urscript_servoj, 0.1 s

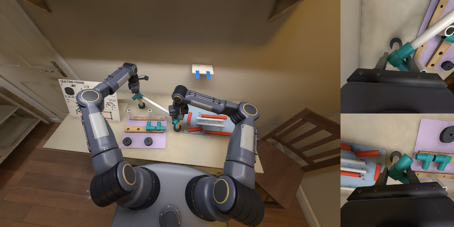R joints 14 81 76 93 -86 95 -118, 460 7 155, 0 0 -100, -26 97 0, 50. L joints 28 66 52 49 -66 84 -63, 640 321 154, 0 -1 -100, -97 -26 0, 50. Torso joints 576. Base. Camera 48 10 780, 58 6 -81, 11 -99 0
servoj([0.2426, 1.4056, 1.3242, 1.6147, -1.5011, 1.6602, -2.0650]) # right
rq_move(140) # right
servoj([0.4869, 1.1434, 0.8991, 0.8624, -1.1488, 1.4687, -1.1068]) # left
rq_move(140) # left
set_torso([0.576])
set_base([0.000, 0.000, 0.0000])

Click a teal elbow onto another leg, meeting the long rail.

servoj([0.2184, 1.4080, 1.3203, 1.5855, -1.4996, 1.6600, -2.0709]) # right
rq_move(162) # right
servoj([0.4872, 1.1411, 0.9002, 0.8636, -1.1480, 1.4700, -1.1062]) # left
rq_move(162) # left
set_base([0.000, 0.000, 0.0001])
